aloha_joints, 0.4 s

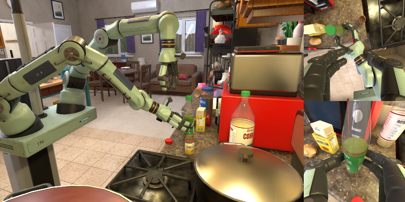R joints -29 64 -3 87 33 -29 63, 800 173 95, 78 37 -50, 42 -91 0, 46, tips 0 -35 177, 15 34 178, -15 34 178. L joints -28 53 -33 43 -30 111 51, 720 117 299, 0 0 -100, -17 -99 0, 44, tips 0 34 176, 15 -33 178, -15 -33 178. Torso joints 584. Camera 985 -756 497, -36 89 -28, 93 36 -3
[-0.495, 0.932, -0.576, 0.746, -0.523, 1.943, 0.883, 0.29, 0.000, 0.034, 0.176, 0.015, -0.033, 0.178, -0.015, -0.033, 0.178, -0.504, 1.112, -0.056, 1.520, 0.569, -0.502, 1.098, 0.30, 0.000, -0.035, 0.177, 0.015, 0.034, 0.178, -0.015, 0.034, 0.178, 0.584]

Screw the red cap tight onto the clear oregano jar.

[-0.495, 0.932, -0.575, 0.746, -0.523, 1.943, 0.882, 0.35, 0.000, 0.039, 0.176, 0.015, -0.037, 0.178, -0.015, -0.037, 0.178, -0.502, 1.114, -0.055, 1.523, 0.568, -0.508, 1.101, 0.33, 0.000, -0.038, 0.177, 0.015, 0.036, 0.178, -0.015, 0.035, 0.178, 0.584]
